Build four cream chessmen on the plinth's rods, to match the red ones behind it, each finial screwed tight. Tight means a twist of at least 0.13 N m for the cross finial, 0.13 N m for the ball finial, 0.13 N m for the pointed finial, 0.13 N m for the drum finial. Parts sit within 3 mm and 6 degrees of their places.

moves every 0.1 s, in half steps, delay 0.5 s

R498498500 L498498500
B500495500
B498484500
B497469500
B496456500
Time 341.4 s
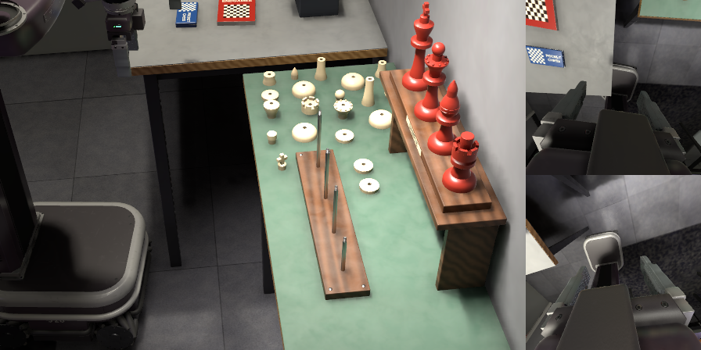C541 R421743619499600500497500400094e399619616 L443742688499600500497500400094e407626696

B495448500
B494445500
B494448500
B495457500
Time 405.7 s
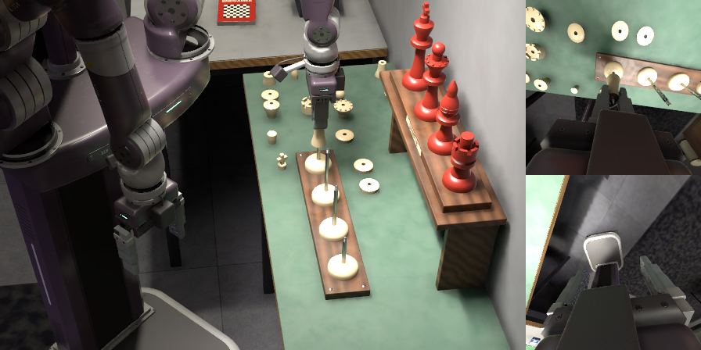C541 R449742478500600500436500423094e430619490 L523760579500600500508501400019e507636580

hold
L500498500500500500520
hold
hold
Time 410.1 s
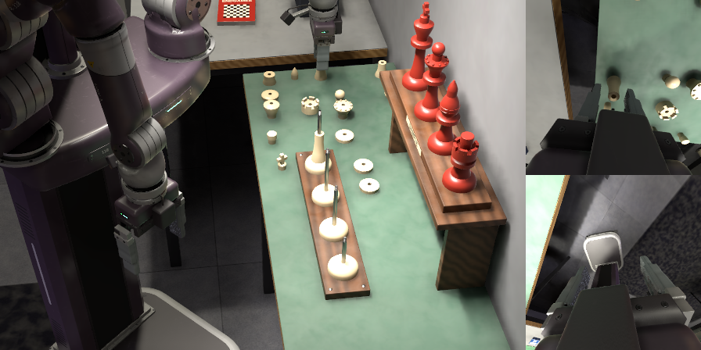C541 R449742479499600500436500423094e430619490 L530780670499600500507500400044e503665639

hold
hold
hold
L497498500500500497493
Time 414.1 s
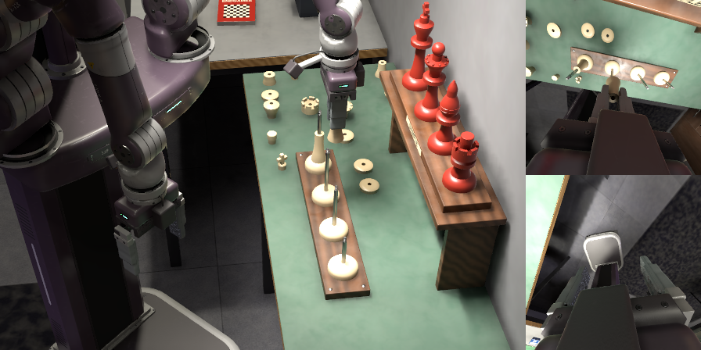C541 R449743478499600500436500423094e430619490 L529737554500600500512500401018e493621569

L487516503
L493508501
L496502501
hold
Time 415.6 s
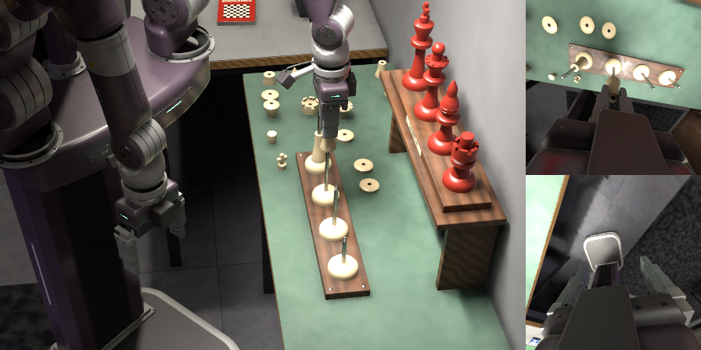C541 R449743478499600500436500423094e430619490 L526742555500600500512500401018e494624568

L498508501
L498510501
L498508501
hold
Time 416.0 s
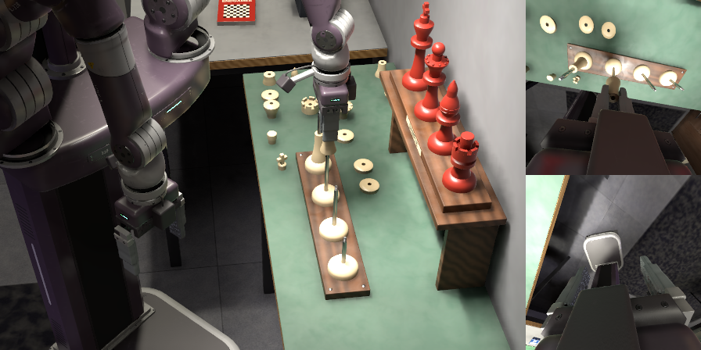C541 R449743478499600500436500423094e430619490 L526744555500600500512500401018e495625567

L498500501
hold
hold
hold
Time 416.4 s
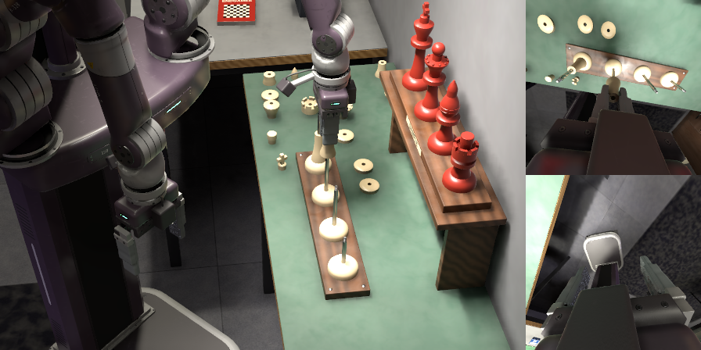C541 R449743478499600500436500423094e430619490 L526747555500600500512500401018e497627567

L498520501
L498544501
L498566501
L498576501
L498576501
L498564501
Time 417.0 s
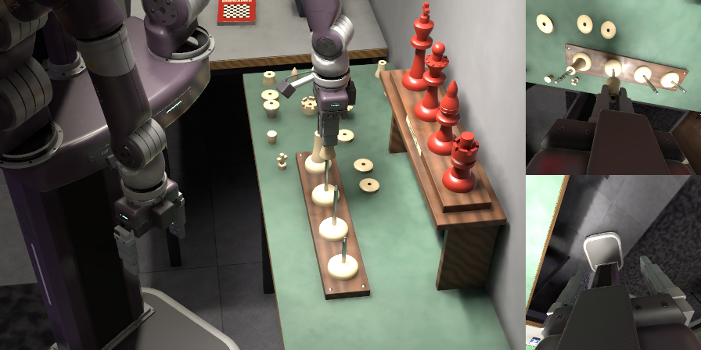C541 R449743478499600500436500423094e430619490 L526747555500600500512500401018e497627567

L498544501
L498524501
L498508501
hold
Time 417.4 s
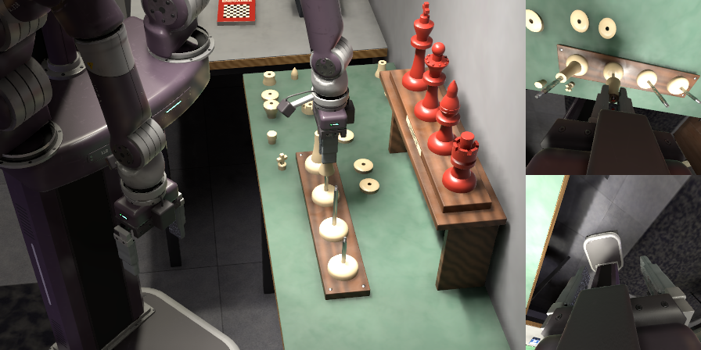C541 R449743478500600500436500423094e430619490 L526762554499600500512500401019e507640562

L498500501
hold
L498500501500500500520
hold
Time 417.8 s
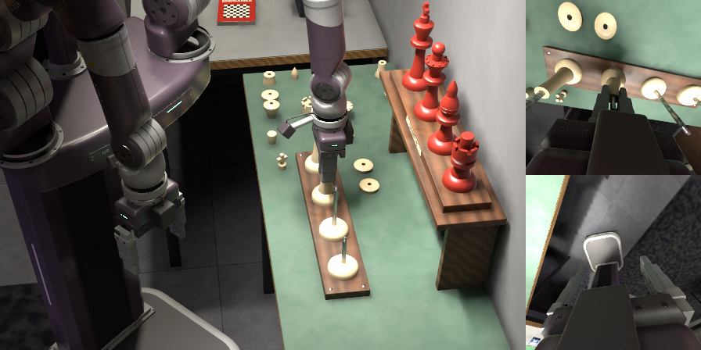C541 R449743478499600500436500423094e430619490 L526771555500600500512500401018e510646561

hold
hold
L498492501
L498474501
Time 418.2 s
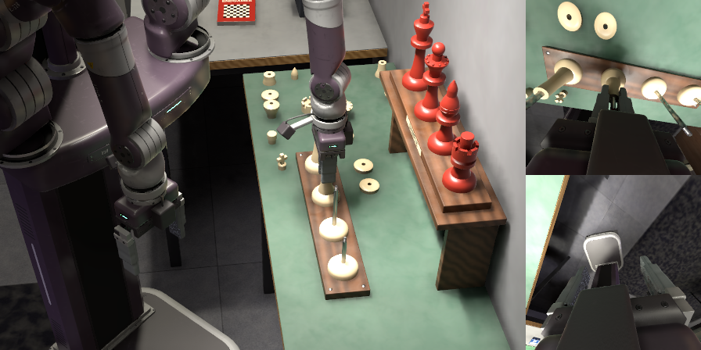C541 R449743478499600500436500423094e430619490 L526771555500600500512500401018e510646561

L498450501
L497420502
L499398506
L504402522500498500500
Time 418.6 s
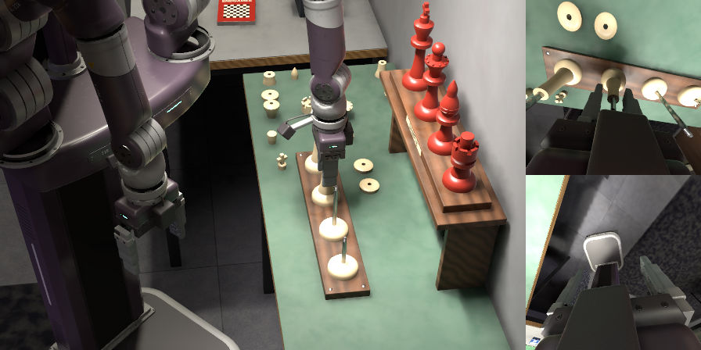C541 R449743478499600500436500423094e430619490 L526771555500600500512500401038e510646561

L512422541499496498500
L523456568499492498500
L531488592499488498500
L539510609499486498500
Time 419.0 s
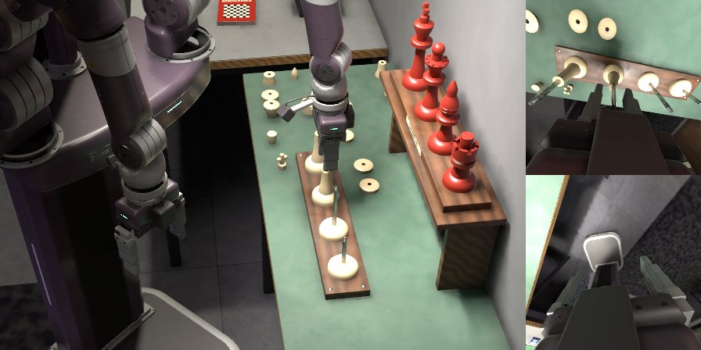C541 R449743478499600500436500423094e430619490 L526758555500600500512500401038e505637564

L539522616499486496500
L539526619501486494500
L539526622502488493500
L537526620504492495500
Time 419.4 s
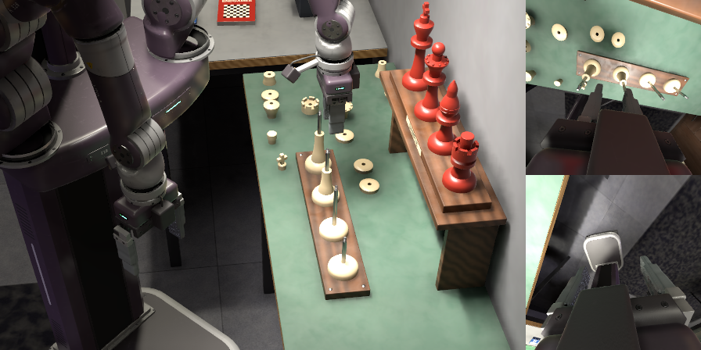C541 R449743478499600500436500423094e430619490 L530745566502600498516498401038e497625573

L537526620504494495503
L539526622505496494500
L537526620505498494500
L537526620505502494500
